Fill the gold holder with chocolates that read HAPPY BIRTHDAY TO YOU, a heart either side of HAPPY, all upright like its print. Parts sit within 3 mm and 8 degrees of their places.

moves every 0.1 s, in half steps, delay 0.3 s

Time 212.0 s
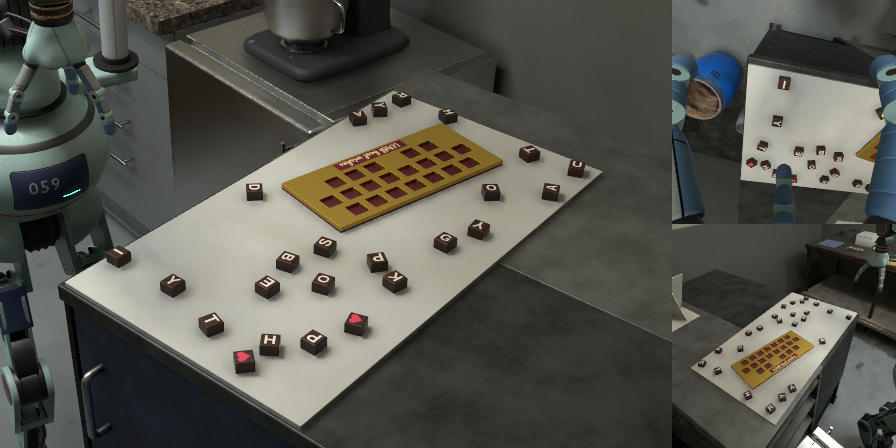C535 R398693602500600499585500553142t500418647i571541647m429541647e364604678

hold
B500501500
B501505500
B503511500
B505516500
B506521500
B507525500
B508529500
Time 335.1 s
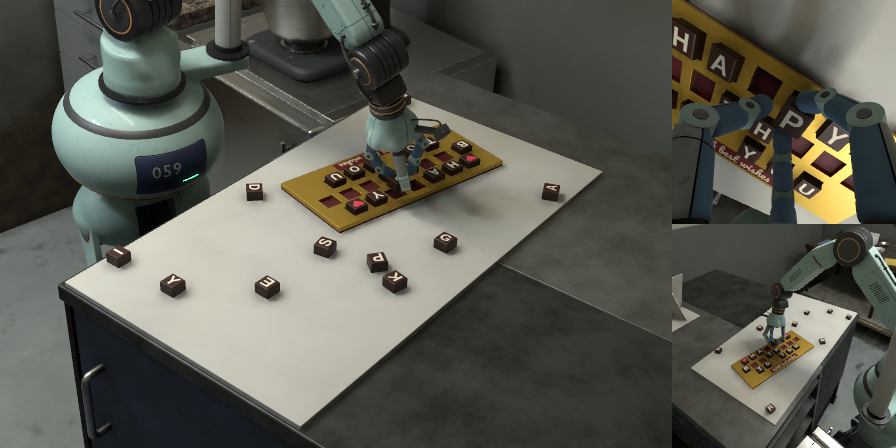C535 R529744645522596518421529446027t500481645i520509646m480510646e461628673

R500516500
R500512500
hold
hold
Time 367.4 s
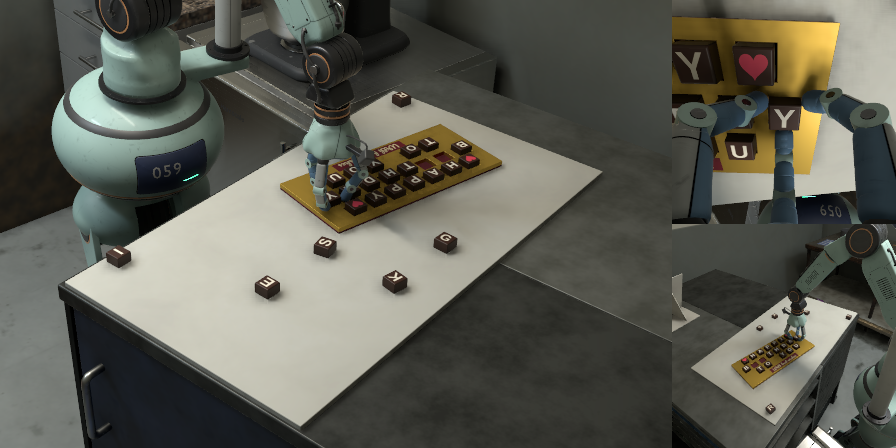C535 R498749635502600498401502485034t500475647i523513647m479512646e452621674

Rt500496500
R500498498t500496501
R498494496t500495501
R500482498
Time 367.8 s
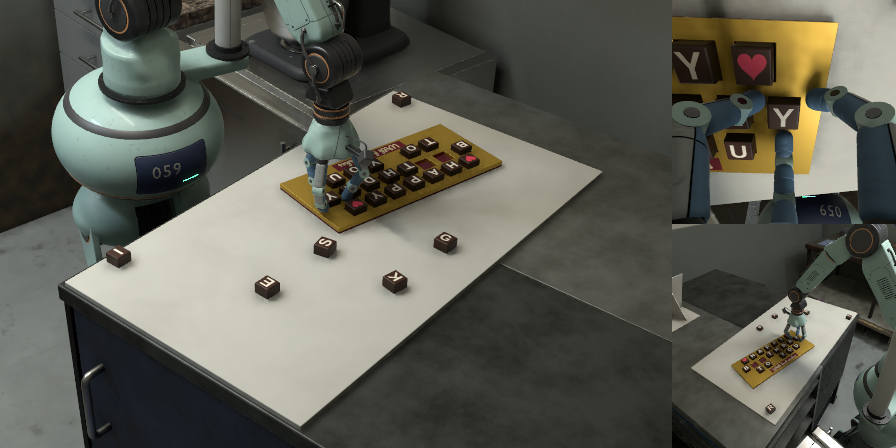C535 R498749635502600498401502485040t500473646i525515647m475514646e452621674

R500474498t500499500
R500480500t500502500
hold
hold
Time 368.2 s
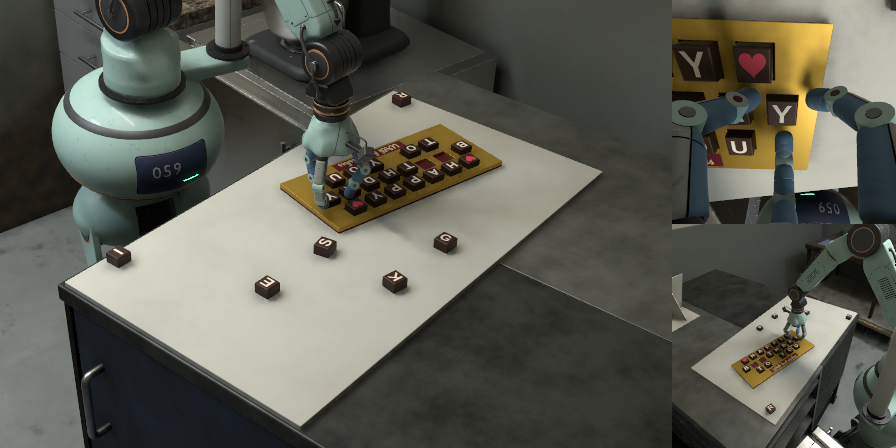C535 R498746635502600498401502485044t500469647i525515647m475514647e451621674

hold
R492492497500498500500t500494500i505503500m495503500
R481484491500492500500t500492500i507504500m493504500
R456478479500482500500
R431476467500470502500
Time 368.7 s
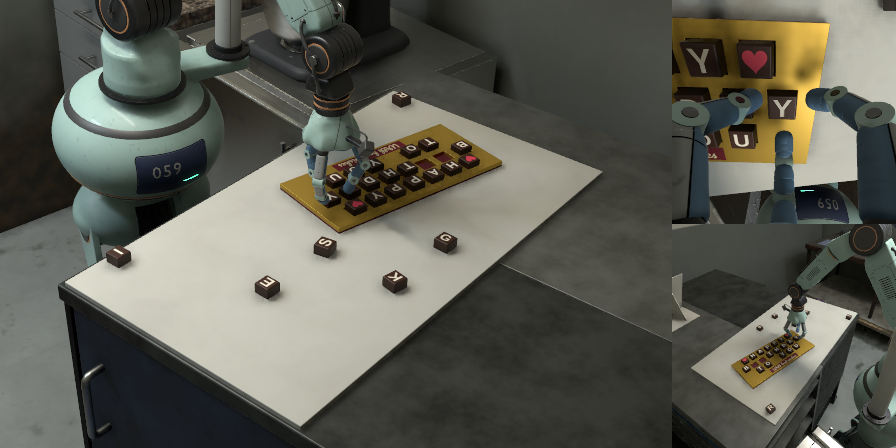C535 R498744635502600498401502485042t500471647i525515647m475514647e450620675

R404480453500458502500
R387488445500452502500
R377494440500448502500
R377498440500446502500
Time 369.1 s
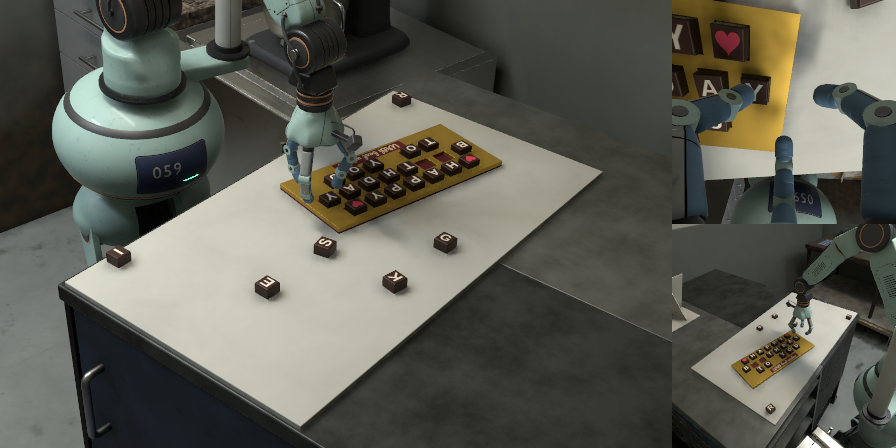C535 R489740630502600498404502471057t500463647i532519647m469518647e444616676

R377502440500444502500
R375502440500444502500
R377500440500446502500
R377502440498446502500
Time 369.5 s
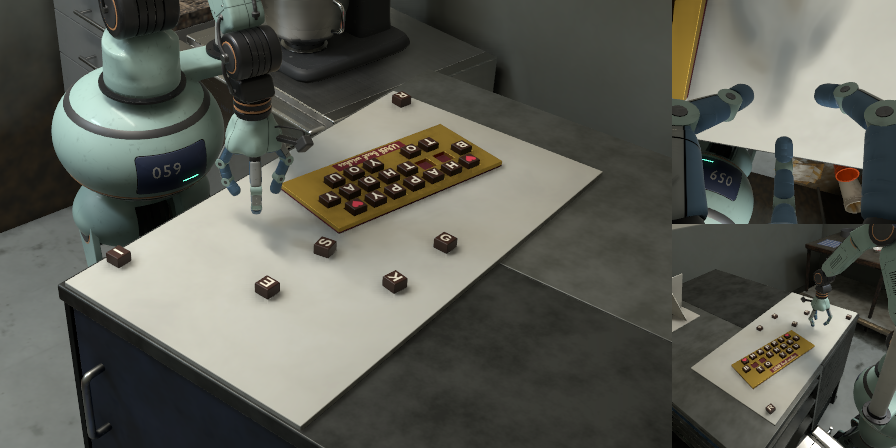C535 R464738618502600499421501438058t500463647i532519647m468518647e432614672

R377508440498446502500
R385514443500450502500
R406526451500458502500
R431532463500468502500
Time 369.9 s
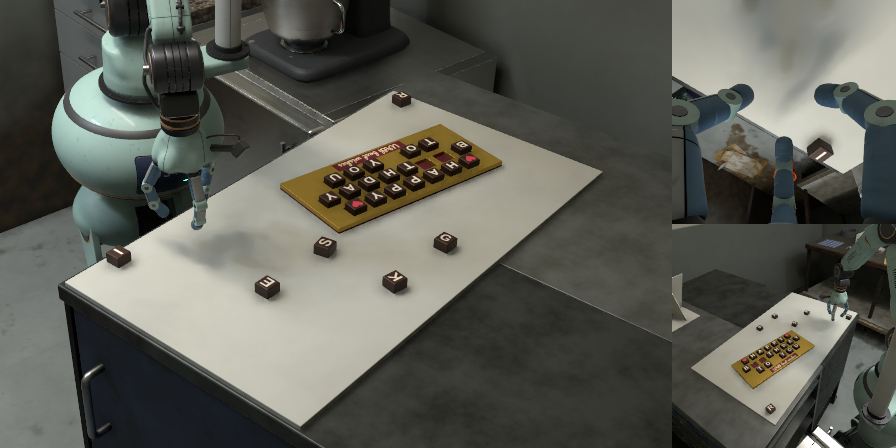C535 R437738605501600500453500412058t500463647i532519647m468518647e422615666

R462528481500482502500
R483520491
R496510498498498502500
hold
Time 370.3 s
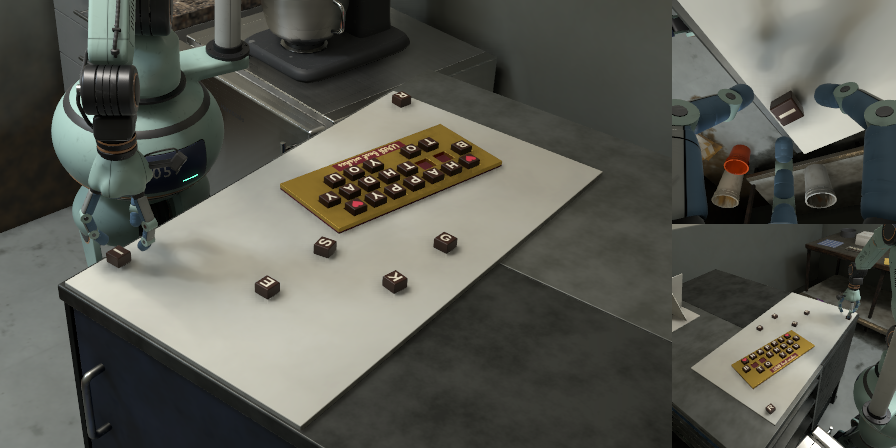C535 R416743595501600501482501402058t500463647i532519647m468518647e414620657

hold
R500500500
R500502500t500506500i494496500m505497500
R498512500t500512500i489493500m510494500
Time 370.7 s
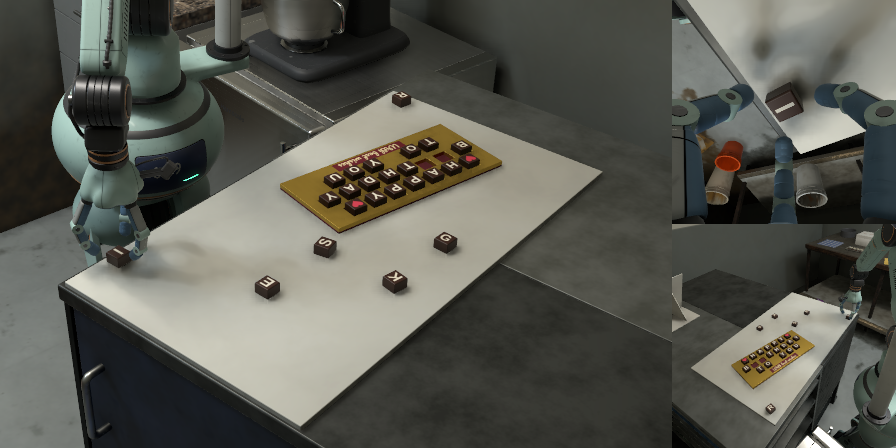C535 R414746594500600500486500401058t500463647i532519647m468518647e414621655

R496522500t500512500i489493500m510494500
R498520498t500511500i493496500m510494500
R500514500t500504499i494497498m505497499
Rt500505498i493496497m506496498
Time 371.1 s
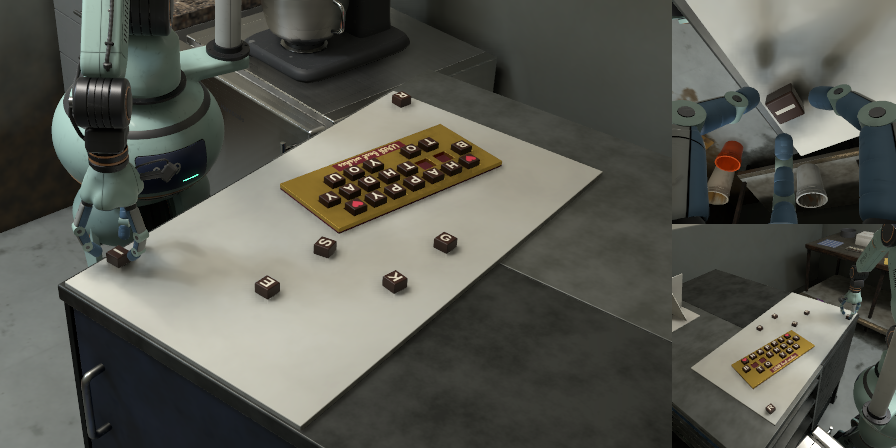C535 R413748594500600500485500401044t500471647i526515647m474515647e414622655

Rt500505498i493496497m506496497
hold
Rt500504499i497498499m504497498
hold
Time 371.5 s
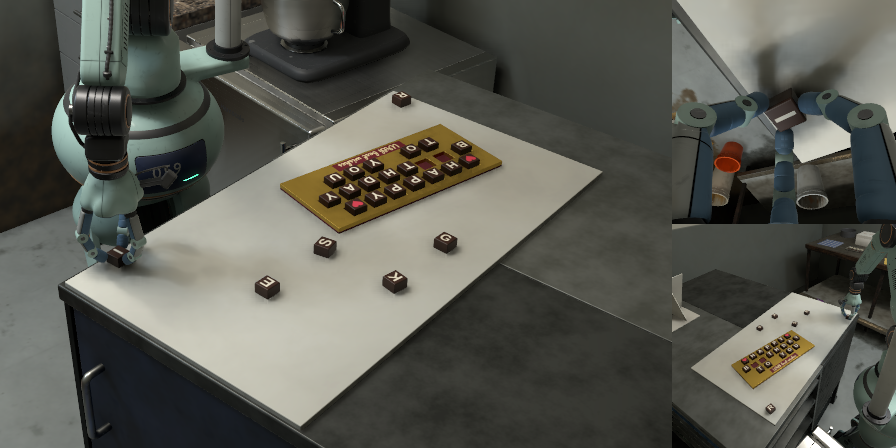C535 R413750594500600500485500401030t500477646i519511646m480512646e414623653

hold
R500486500m504496499
R502470502
R515454509500502500500
R534450519
R563458537502504500500
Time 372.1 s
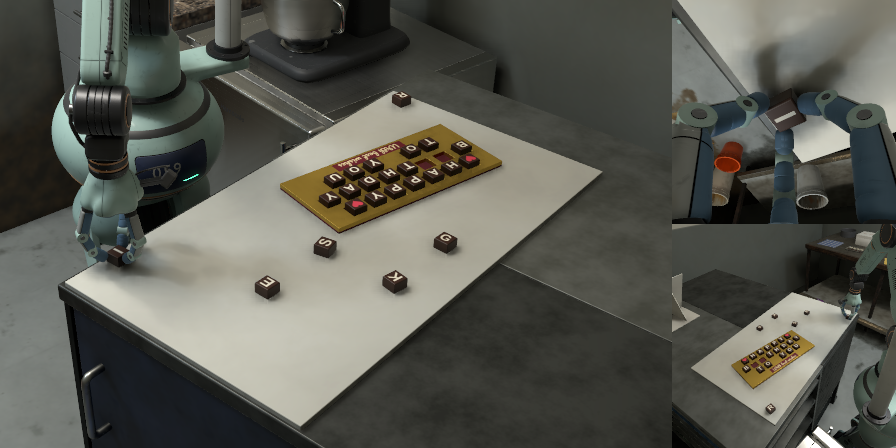C535 R413749594500600500485500401029t500477646i519511646m480512646e414623653

R589474553502506500500
R605488564502506500500
R616496569502506500500i496498499m504496498
R620500571502506500500m505495498
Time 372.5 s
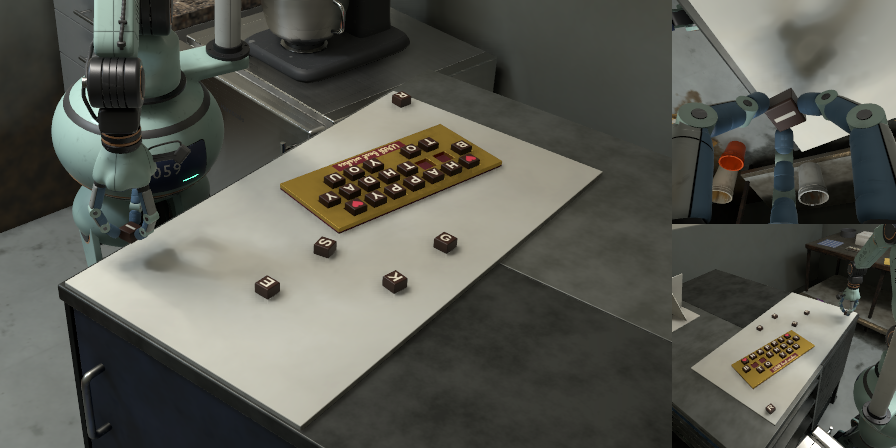C535 R421739598500600500484500401029t500477646i519511646m480512647e417617662

R618500571502506500500t500505499
R618500571502508498500m506495497
R618500571502508498500
R620500571502506500500
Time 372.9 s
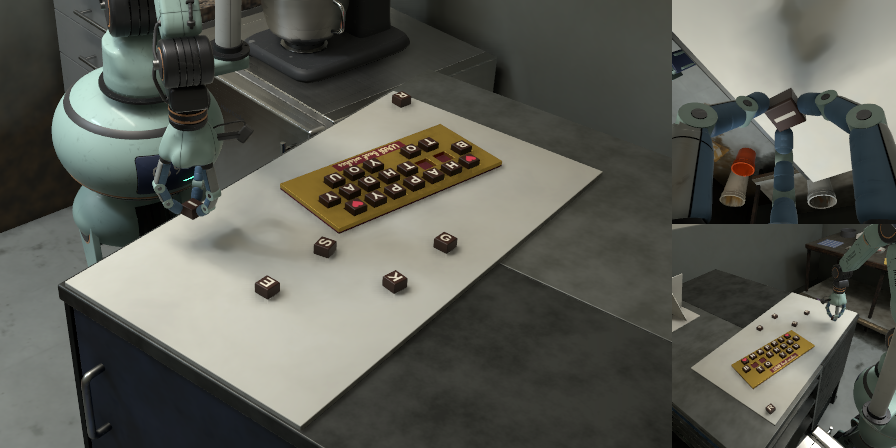C535 R445738613499600501479501402029t500477646i518511646m479512647e426613670

R620500569502506500500
R620500569502508498500
R620502571502508498500
R618500571502506498500
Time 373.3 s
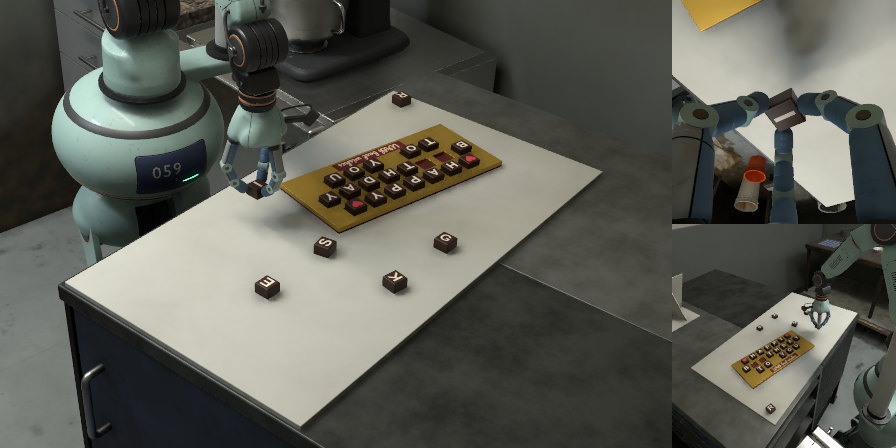C535 R471738628499600501474501403029t500477647i518511646m480511647e435613677

R622500571502506500500
R624500570502508500500
R622502571502508498500
R622502571502506498500
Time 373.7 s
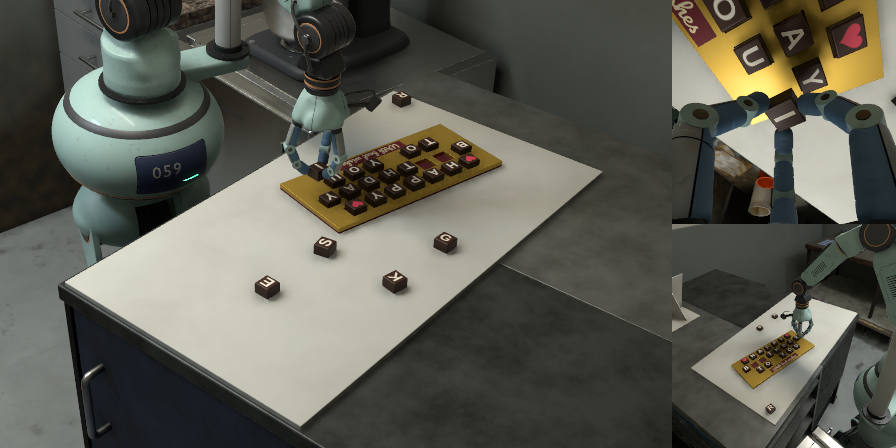C535 R496738644499600502469502405029t500477647i518511646m480511647e446615681

R622502571502506500500
R620506569502506500500
R614514565502506498500
R592524553500506498500
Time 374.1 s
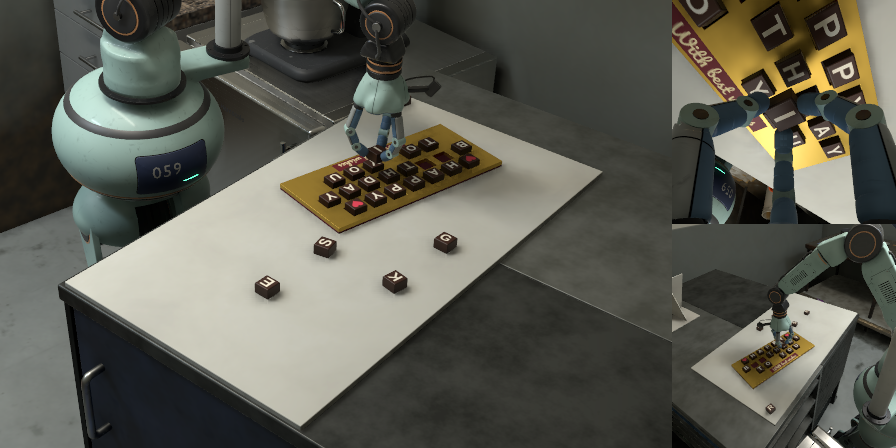C535 R522737659499600503464502407029t500477647i518511646m480511647e460621685

R567530539500504498500
R538526521
R517518507
R506508502t500504498i498498499m504496498
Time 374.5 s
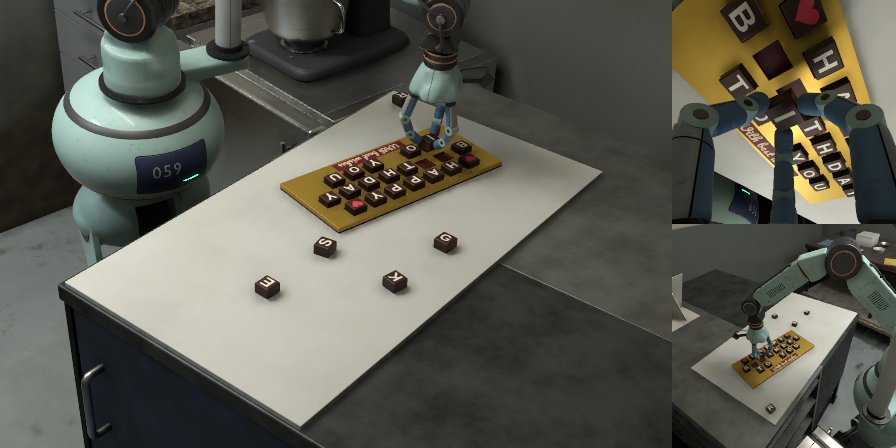C535 R545740673498600503460502408029t500477647i518511646m480511647e475632690

Rm503496498
Ri499498499
Rm504496498
hold
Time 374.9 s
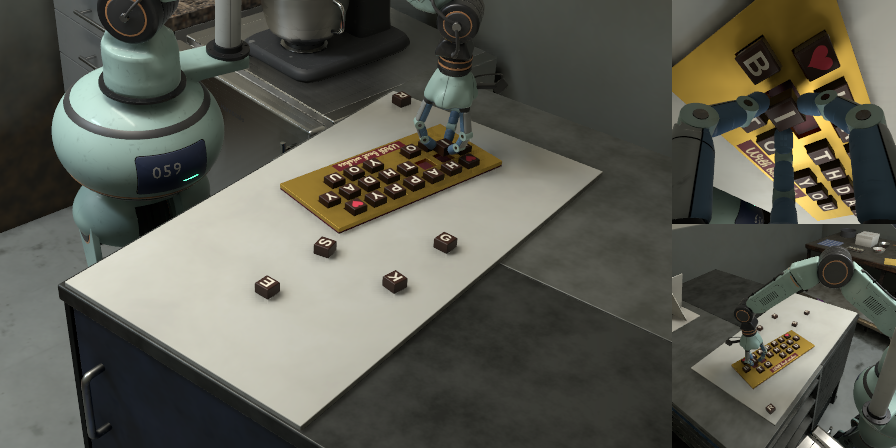C535 R551744676499600504459503409029t500477647i518511646m480511647e479636691

R498504500502500498500
R496508500502498496500
R498514500
R500516502500498498500
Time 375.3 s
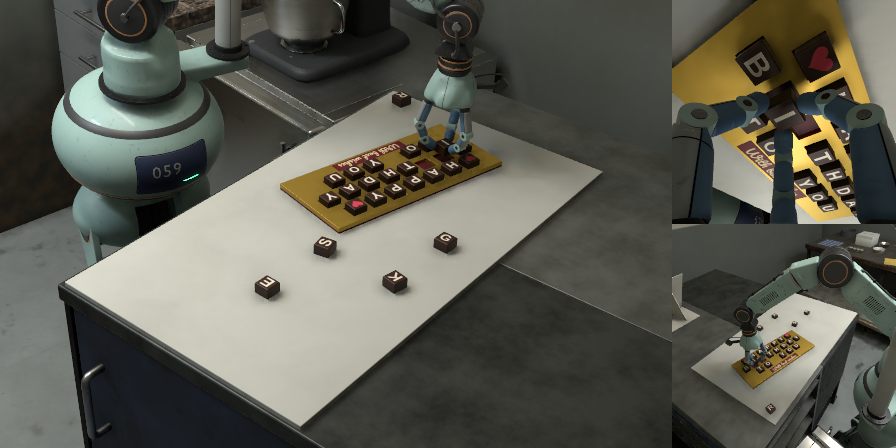C535 R551744676499600504459503409030t500477647i519510646m479511646e479636691

R500516502
R500512500
R500508500
R500502500
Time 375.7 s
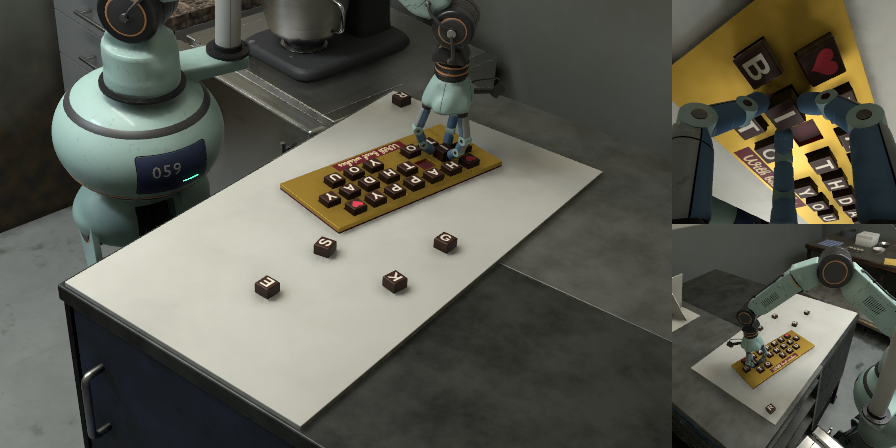C535 R550747676501600504461505408030t500477647i519510646m479511646e479637691

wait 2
Rt500503499i499499500m503497499
Rt500501500i499500500m501499500
Rt500499500i501501500m499501500
Rt500497500i503502500m497501500
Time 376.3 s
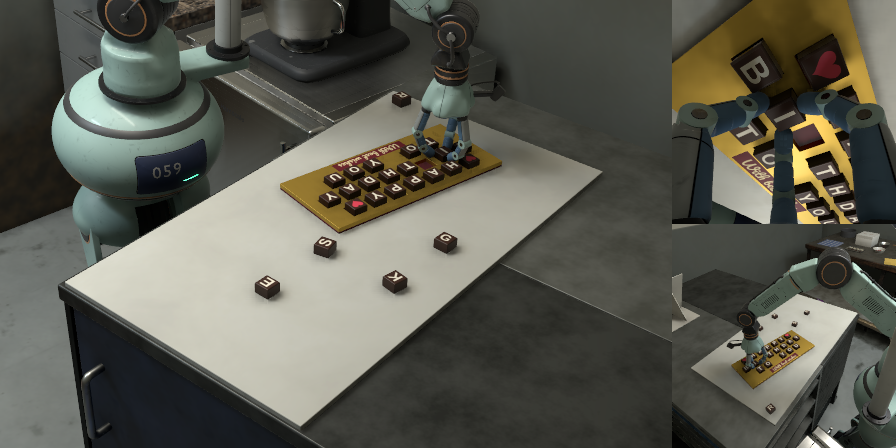C535 R550749676501600504461505408030t500477647i519510646m479511646e479637691

Rt500497500m497502500
hold
Rt500498500i502501500m499500500
hold
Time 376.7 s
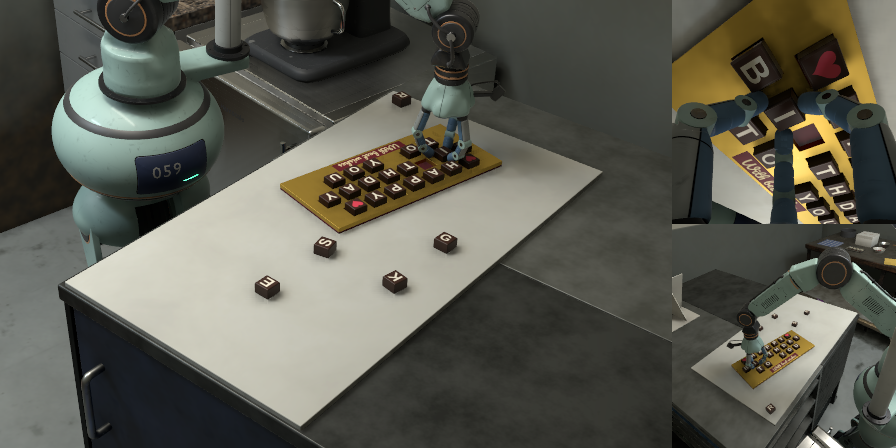C535 R550749676501600504461505408032t500475647i520511646m478513647e479637691

hold
R498498500
R496494502t500498500
R496482502t500499500
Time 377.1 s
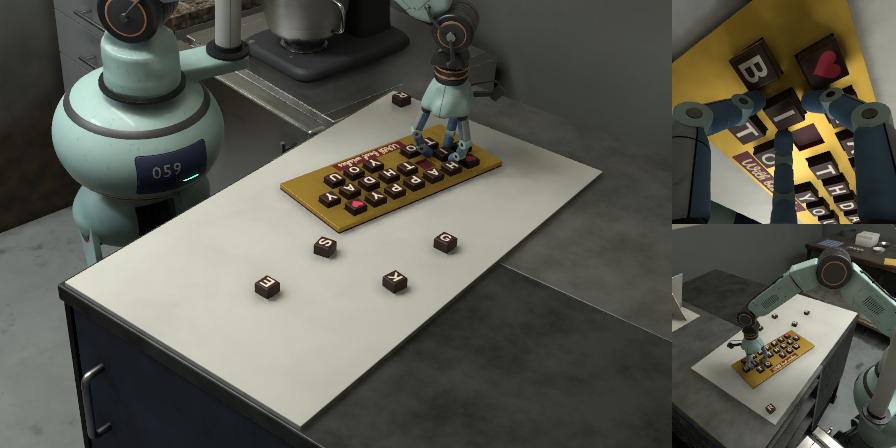C535 R550749676501600504461505408037t500473647i522513646m476513647e479637691

R498472502
R500480500m500501500
R500492500i501501500
hold
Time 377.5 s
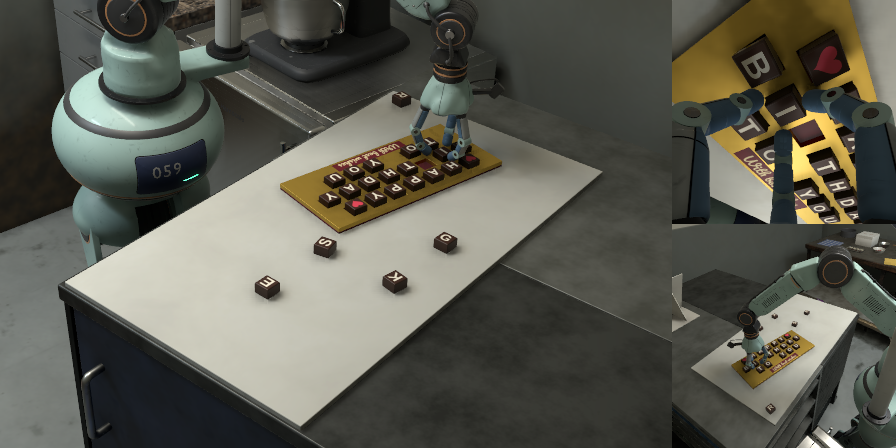C535 R550747676502600504461505408039t500472647i523513646m476513647e478636691

R500500500
R500500500t500495500i506503500m495503500
R498494506t500491500i508505500m492505500
R495486516
R489478541
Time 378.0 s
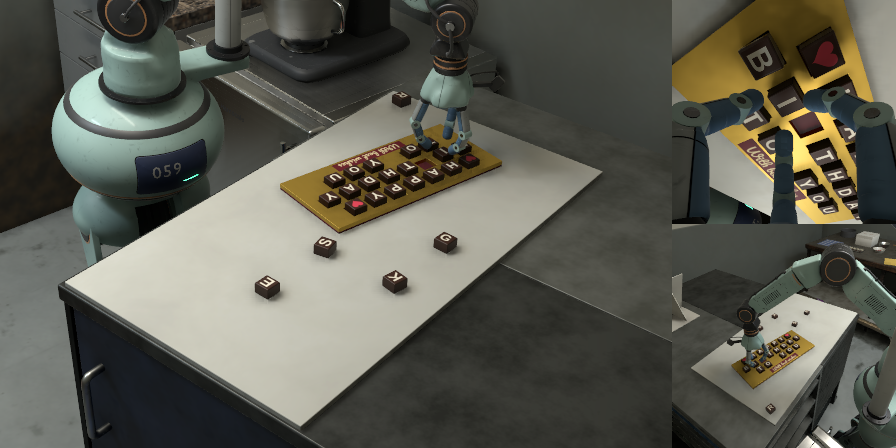C535 R550744677501600504461505408039t500472647i524514646m476514647e477635691

R481476568498498500500
R473480594
R469486613498498502500
R469494619496498502500
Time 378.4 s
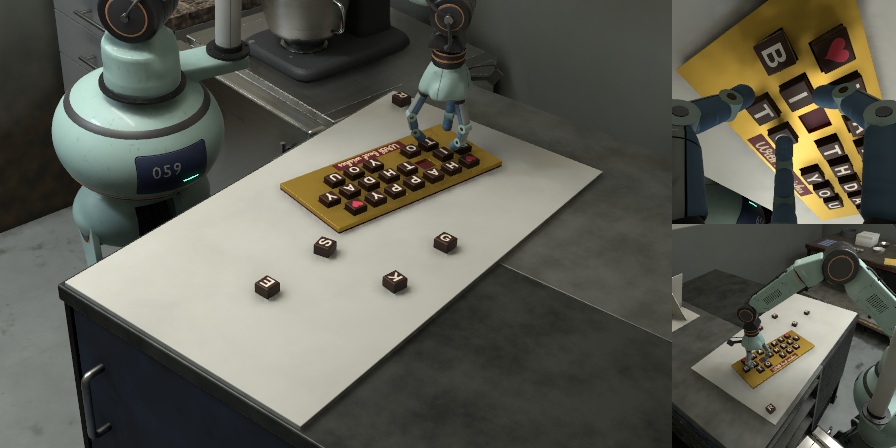C535 R549741681502600504461505408057t500463647i531518646m469518647e476632694

R468500623
R467508617498498502500
R469514613
R475524592500498500500
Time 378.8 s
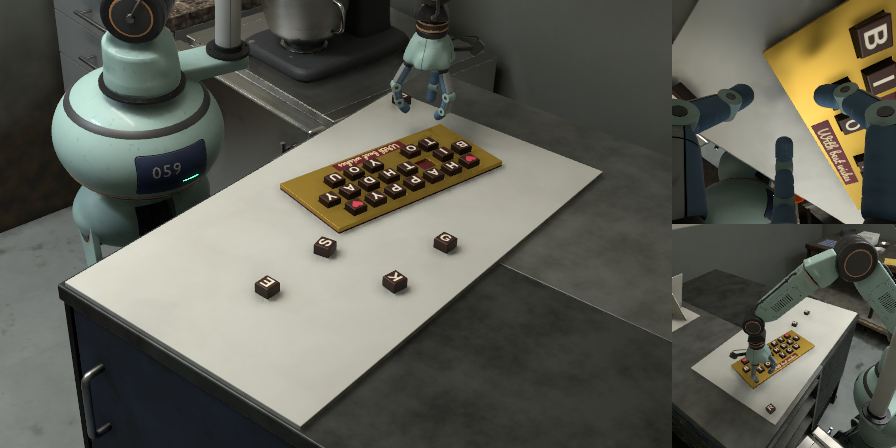C535 R542738704501600502462502407058t500463647i532518646m468519647e471625705

R483530568500498500500
R489528539
R495518516
R498510502
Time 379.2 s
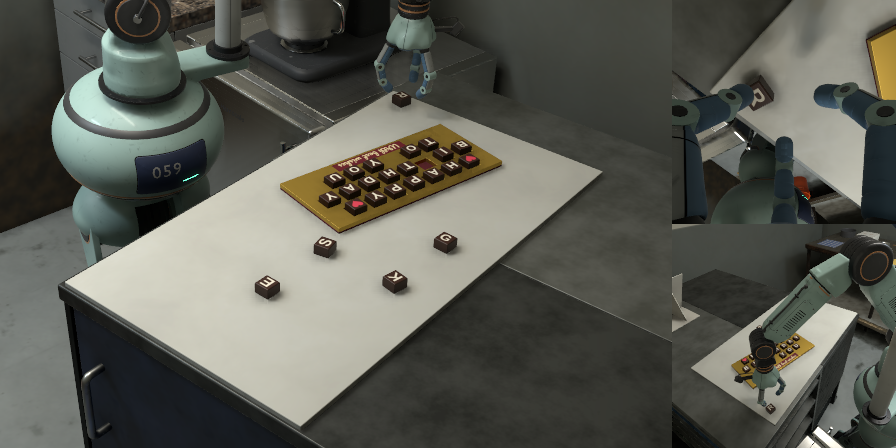C535 R536741727501600500464500407058t500463647i532518646m468519647e469623716

hold
hold
hold
R500512502500498500500t500512500i490494500m510494500
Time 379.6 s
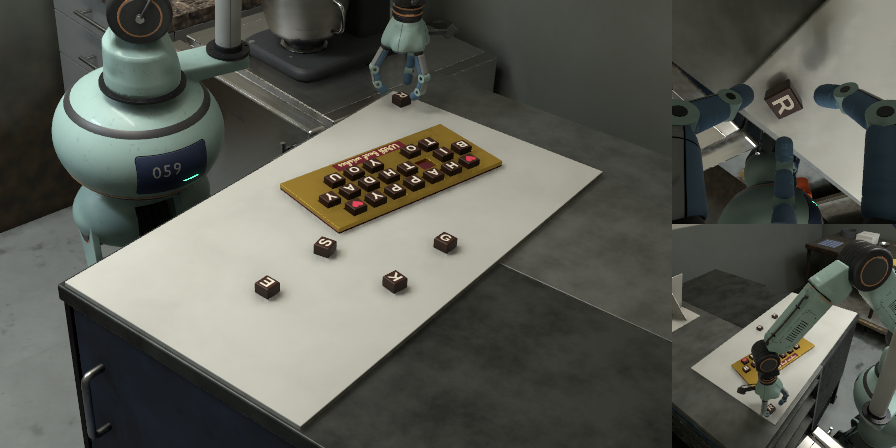C535 R535746733500600500464500407058t500463647i532518646m468519647e471625719

R500524502
R500522502t500513500i490494500m511494500
R500514500t500506500i496497500m505497500
R500506500t500505500i496498500m505497500
